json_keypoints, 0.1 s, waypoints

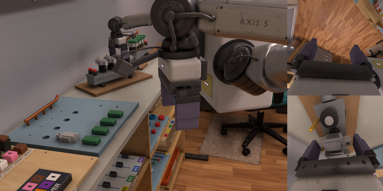R 308 -744 1053, 0 -1 -100, -55 84 0, 94. L 283 440 1239, 0 0 -100, 0 -100 0, 94. Base. Camera 417 943 1476, -13 -92 -37, -99 16 -5
{"right": {"points": [308.4, -743.4, 1172.6, 339.2, -791.7, 1052.9, 277.1, -696.5, 1052.4]}, "left": {"points": [283.3, 440.0, 1358.7, 283.4, 382.9, 1238.8, 283.3, 496.9, 1238.7]}, "base": [0.0, 0.0, 0.000]}

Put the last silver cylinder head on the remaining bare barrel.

{"right": {"points": [308.3, -743.5, 1184.5, 339.9, -791.2, 1064.7, 276.4, -696.9, 1064.3]}, "left": {"points": [283.3, 439.9, 1358.7, 283.4, 382.9, 1238.7, 283.3, 496.9, 1238.7]}, "base": [0.4, 0.5, 0.000]}
